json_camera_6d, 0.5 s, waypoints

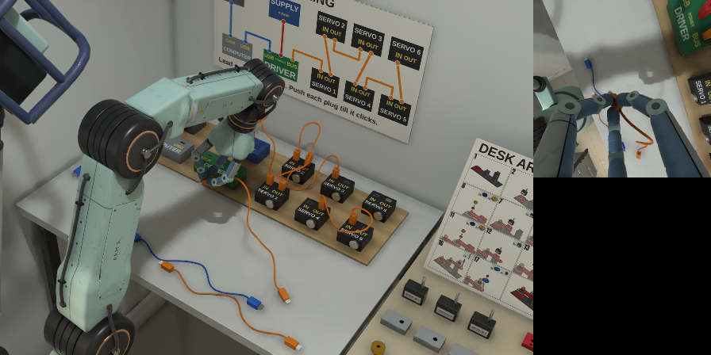R -110 -1 1548, -38 70 60, 92 26 29, 18, tips 0 -23 146, 11 -7 143, -12 -8 142. Base. Camera 1152, 5 -77 -64
{"arm": {"position": [-0.110, -0.001, 1.548], "rotation": [-0.048, -0.667, 0.743, 0.922, 0.257, 0.289], "gripper": 0.018, "thumb": [0.000, -0.023, 0.146], "index": [0.011, -0.007, 0.143], "middle": [-0.012, -0.008, 0.142]}, "base": [0.000, 0.000, 0.000]}

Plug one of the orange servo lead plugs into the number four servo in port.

{"arm": {"position": [-0.004, -0.034, 1.563], "rotation": [-0.457, -0.617, 0.641, 0.890, -0.325, 0.321], "gripper": 0.031, "thumb": [0.000, -0.022, 0.145], "index": [-0.022, -0.012, 0.118], "middle": [0.022, -0.011, 0.119]}, "base": [0.000, 0.000, 0.000]}
